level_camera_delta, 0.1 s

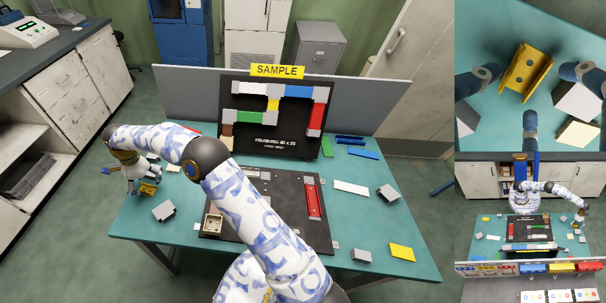R -306 655 408, 1 100 1, 27 -1 96, 66, tips 0 -42 146, 36 20 146, -35 20 146. Base. Camera 1553, 0 76 66, 100 0 0

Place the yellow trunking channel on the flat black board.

R500513500500500500503t500499500i501501500m498501500
